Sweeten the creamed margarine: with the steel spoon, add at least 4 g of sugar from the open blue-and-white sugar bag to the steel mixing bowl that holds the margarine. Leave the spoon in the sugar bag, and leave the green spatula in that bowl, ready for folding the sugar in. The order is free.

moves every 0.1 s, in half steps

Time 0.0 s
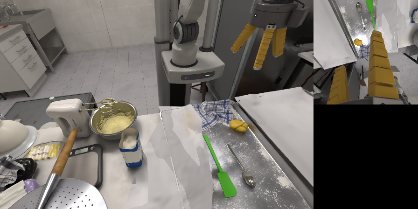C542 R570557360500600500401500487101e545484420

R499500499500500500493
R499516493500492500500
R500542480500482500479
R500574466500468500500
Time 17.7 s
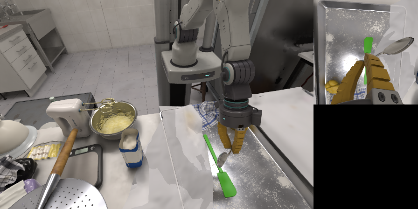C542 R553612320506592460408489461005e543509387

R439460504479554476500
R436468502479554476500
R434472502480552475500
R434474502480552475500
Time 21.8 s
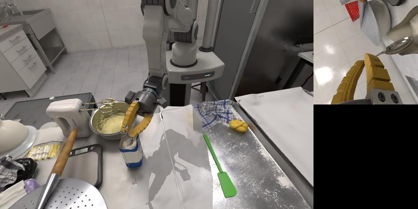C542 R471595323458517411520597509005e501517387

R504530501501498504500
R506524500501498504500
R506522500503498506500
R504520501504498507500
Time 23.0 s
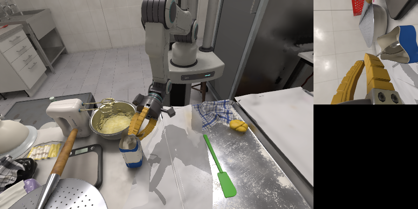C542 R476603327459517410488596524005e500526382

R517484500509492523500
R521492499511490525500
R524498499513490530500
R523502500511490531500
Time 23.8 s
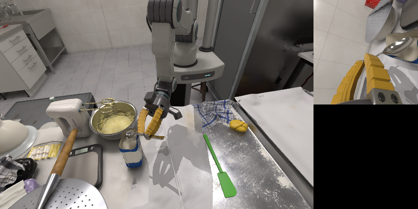C542 R485602327465517408444575536005e505525381

R516508504511492531500
R511506506510492527500
R507504504509494523500
R506504503506496517500
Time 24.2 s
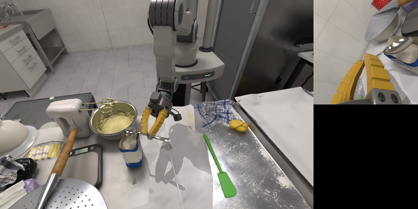C542 R487604328466517408430561537005e505527380

R504502501503498511500
R501500501503498506500
hold
R500500500
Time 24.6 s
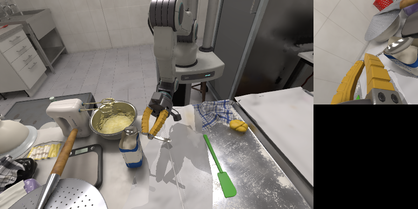C542 R487604329466518407426556537005e506527379

hold
R500500500499500499500
R496494499496502493500
R494486497491504486500
R492478494487506479500
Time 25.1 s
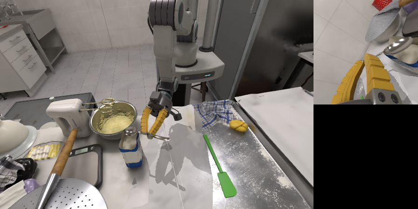C542 R487602328466516407431563536005e506526380

R489474494483506475500
R489474494482506473500
R489474494480506472500
R487474493482506470500
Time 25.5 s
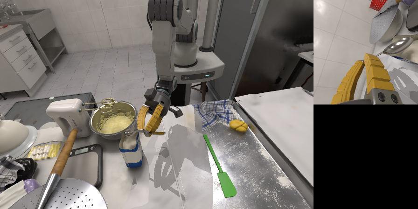C542 R485597327465511407445578530005e505524381

R487474496482506470500
R486478500480506472500
R484484501480506472500
R484488501482506473500
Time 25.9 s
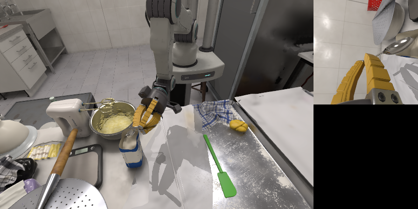C542 R481592326462505407468593518005e504523382

R483488503480504475500
R483488503479504473500
R483488503480504472500
R482494507479504473500
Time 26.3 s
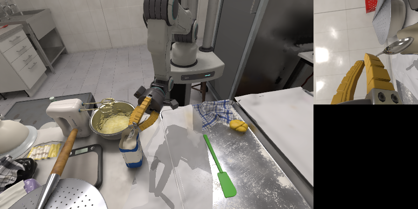C542 R478590327460499408488599505005e502524383

R482504510479504473500
R480516511479504473500
R479522513477504475500
R484528510483502483500
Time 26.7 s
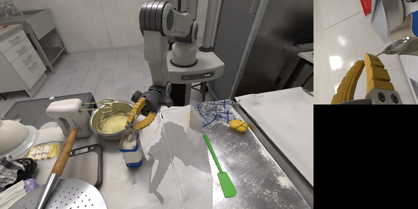C542 R474593329457494410505599490005e498530381

R492534506492502492500
R496536504
R499534501500500497500
R499528501
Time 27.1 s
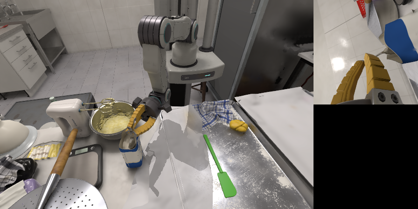C542 R473601330456492410510599486005e496539379

R499524501
R499518501
R500510500499500499500
R500506500
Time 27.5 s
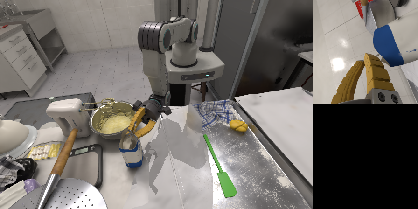C542 R473604330456492410511598486005e496543378

R500502500500500500500
hold
hold
R500500500500500500510
R500500500500500500507
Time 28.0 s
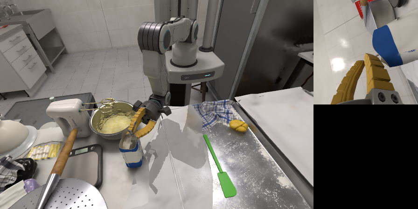C542 R473604330456492410511598486005e496543378

hold
hold
hold
hold
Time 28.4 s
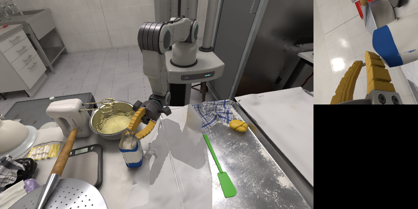C542 R473604330456492410511598486016e496543378

hold
hold
hold
hold
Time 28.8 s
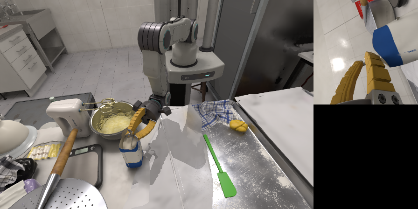C542 R473604330456492410511598486015e496543378

hold
hold
hold
hold
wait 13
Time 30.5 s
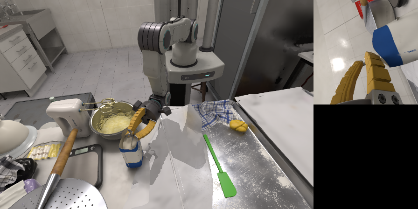C542 R473604330456492410511598486015e496543378

hold
hold
hold
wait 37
R499496499496500493500
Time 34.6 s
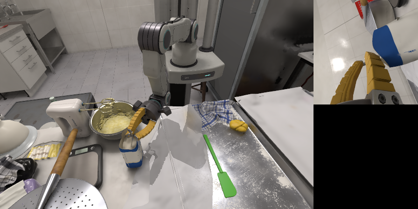C542 R473604330456492410511598486015e496543378

R499494496494498486500
R499492496493498484500
R499494496493498484500
R499496499
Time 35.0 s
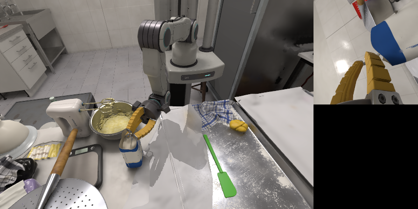C542 R472603330456492410520596482015e496542378

R499498499499500496500
R500498500
R500498500500500500485
hold
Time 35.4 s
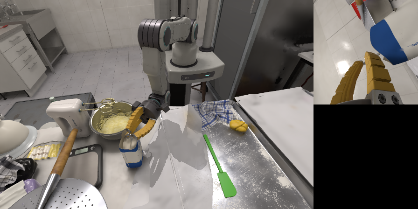C542 R472603329456493410523595481015e496541378

hold
hold
hold
hold
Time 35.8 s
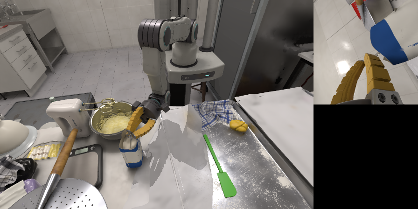C542 R472603329456493410523595481004e496541378

hold
hold
hold
hold
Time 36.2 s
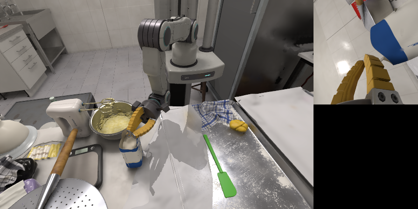C542 R472603329456493410523595481001e496541378

hold
hold
hold
hold
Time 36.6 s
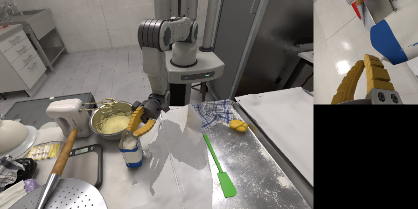C542 R472603329456493410523595481001e496541378

hold
hold
hold
hold
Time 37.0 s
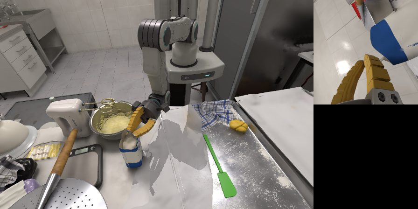C542 R472603329456493410523595481001e496541378

hold
hold
hold
hold
hold
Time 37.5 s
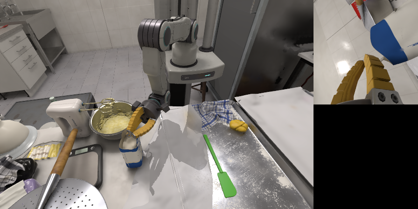C542 R472603329456493410523595481001e496541378

hold
hold
hold
hold
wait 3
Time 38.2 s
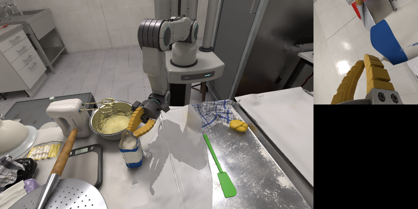C542 R472603329456493410523595481001e496541378

hold
hold
hold
hold
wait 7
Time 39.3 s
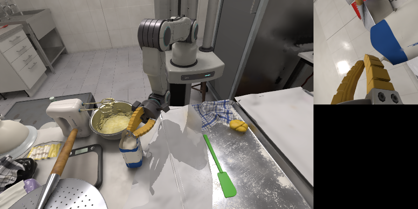C542 R472603329456493410523595481001e496541378

hold
hold
R501500499500500500519
R508502494506498503500
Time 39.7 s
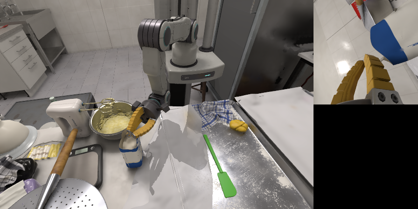C542 R472603329456493410523595481001e496541378

R517504491513496507500
R527504487520494511500
R533506484524492513500
R524506482520494508500
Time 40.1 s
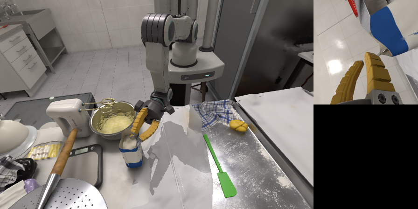C542 R477604327460501408516599494017e500537378

R510506479513496504500
R499506479508498500500
R496506482
R496504484503500500500
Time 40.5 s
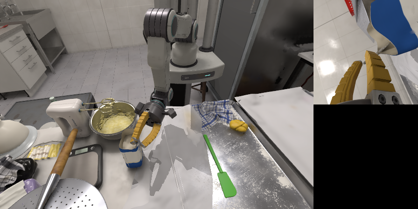C542 R478605323461507408515599501021e501534378

R496502487503500500500
R496502490
R497500494501500499500
R499500499
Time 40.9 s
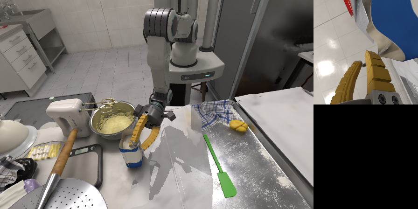C542 R477606320462508408515599503021e501534378

hold
hold
hold
R500500500
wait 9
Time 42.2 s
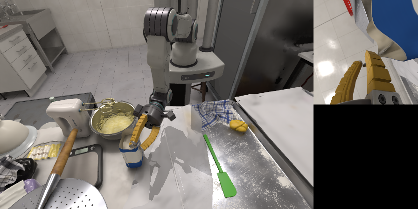C542 R477605320462509408515599503021e501534378

hold
hold
R500500500500500500479
hold
hold
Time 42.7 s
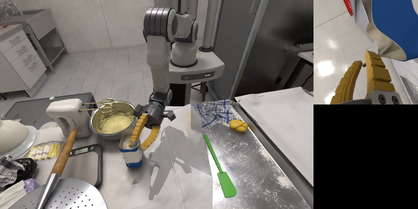C542 R477605320462509408515599503021e501534378

hold
hold
hold
hold
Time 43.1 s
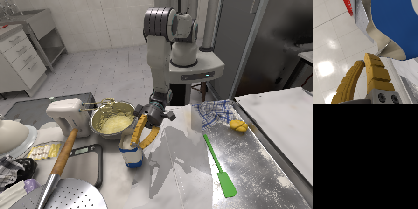C542 R477606320462509408515599503007e501534378

hold
hold
hold
hold
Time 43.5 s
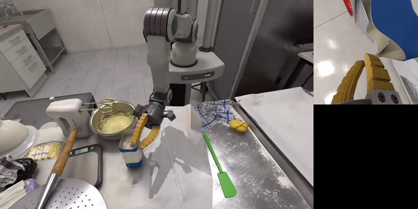C542 R477606320462509408515599503006e501534378

hold
hold
hold
hold
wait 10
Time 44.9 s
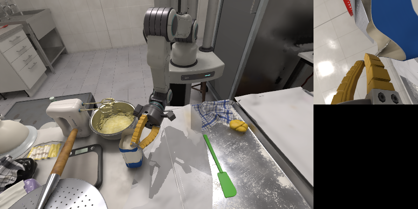C542 R477605320462509408515599503006e501534378

hold
hold
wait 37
R497490500497502494500
R492480500493502487500
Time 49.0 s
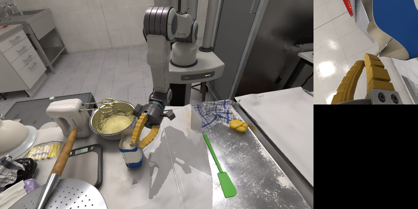C542 R477604320461508408518598501006e501533379

R487472501489504480500
R484474501486506475500
R483482500484506473500
R483492500484504473500
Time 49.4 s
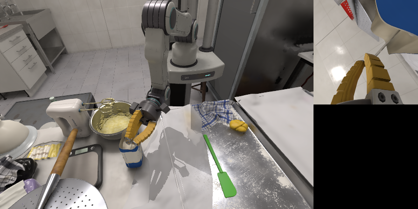C542 R473600320459506409536593490006e500530380

R489506500490504484500
R496518501
R501520501501500501500
R504516501504498507500
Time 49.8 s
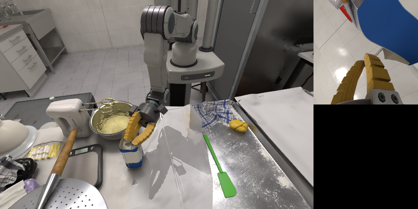C542 R473603320459506409539591488006e499533380

R507514501509498511500
R510512501511498514500
R508510500513498513500
R507510501513498513500
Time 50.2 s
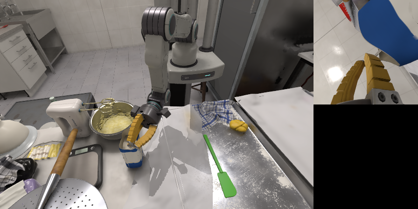C542 R474605321460509409530595496006e500534379

R504510501513498513500
R504508501513498513500
R507504501513496513500
R511502500514496514500
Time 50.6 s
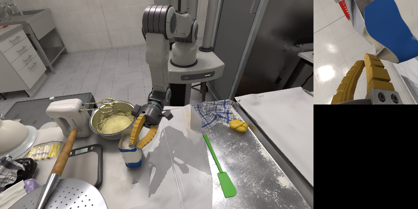C542 R476607321461514409521598506006e500532379

R514494500511494514500
R517486500507494513500
R518480499507494513500
R521480499506494514500
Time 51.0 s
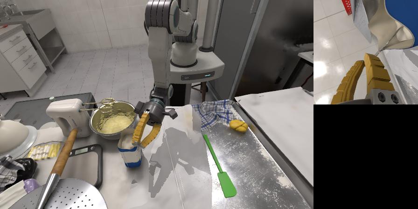C542 R479604321463516408511599512006e503529380

R525480497506492517500
R530480496507490518500
R534482497509490523500
R538486499510488527500
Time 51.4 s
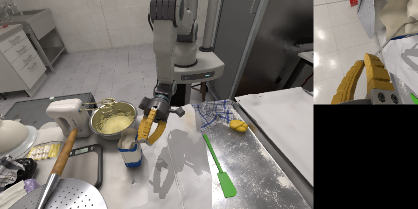C542 R486600320467516407495598518006e506525381

R542490500510488527500
R542492500509486528500
R541496501507486530500
R541502504509486531500
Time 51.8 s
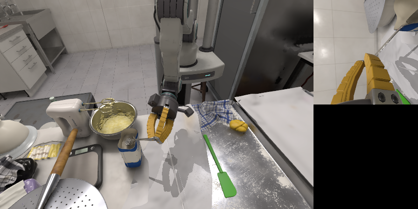C542 R493599321472515405475594523006e511523380

R538506504509488531500
R533510507509488531500
R527514507509490531500
R524514507509490531500
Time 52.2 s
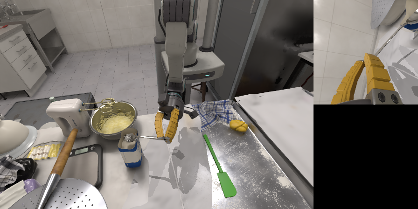C542 R501601322477516404449582526006e514525378

R517514508507492530500
R510512507506494525500
R504508504504496518500
R503504503501498513500
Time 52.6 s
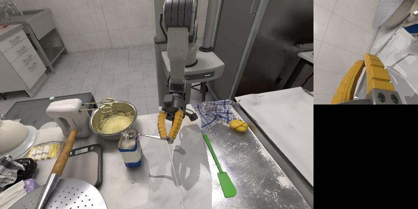C542 R503603323478516404435571526006e515527377

R501502501501498507500
R500502500
hold
hold
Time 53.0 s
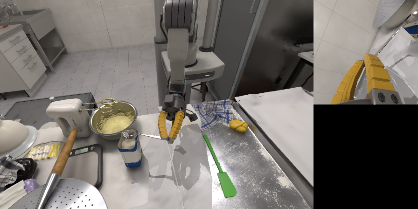C542 R503604323478516404433570526006e515528376

hold
hold
hold
R501500507501500504500
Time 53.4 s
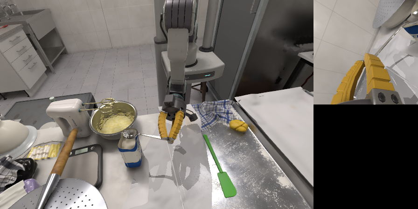C542 R503604323478516404433570526006e515528376

R503500514503498508500
R501502521503498511500
R500502525501500513500
R497504531501500510500
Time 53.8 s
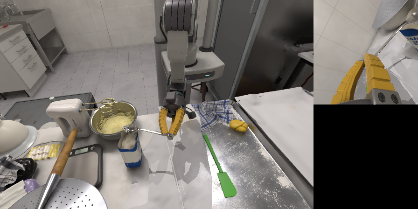C542 R504604328478516404428564527006e515529376

R494504531501502507500
R490504533501504504500
R484504533501504501500
R482504533503506500500
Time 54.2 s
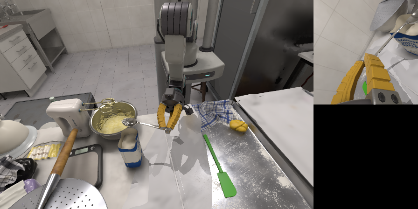C542 R502605335475517405427561530006e512531376

R480504531503506500500
R479504530501508496500
R476506530501510490500
R475506525501510484500
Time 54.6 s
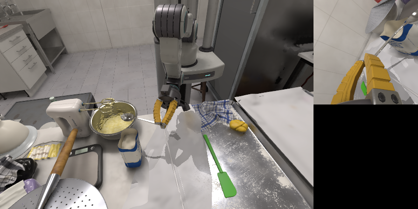C542 R498606341471519406431564534006e509532376

R473502518497512480500
R472496511493514476500
R469490506490514470500
R467484501489514469500
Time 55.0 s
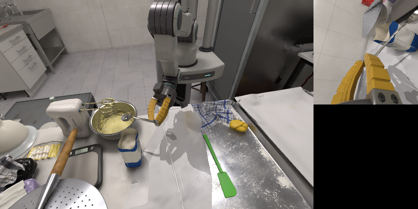C542 R491605344465521408450578537006e505530378

R467480499489514469500
R466478497487514470500
R465478499487514470500
R462478499487516470500
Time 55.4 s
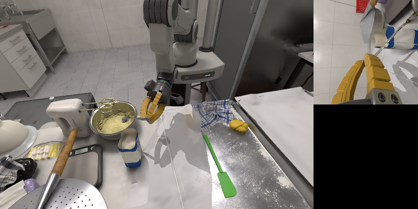C542 R485601344461520410470589533005e502524382

R460478500486516472500
R459478501484516473500
R459478504484516473500
R456478507484516473500
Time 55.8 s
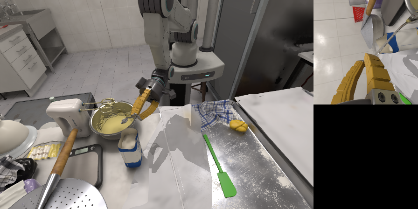C542 R477596344455519413494597525005e499519387

R455476509484516473500
R455478511484518473500
R455478514483516475500
R456480518482518476500
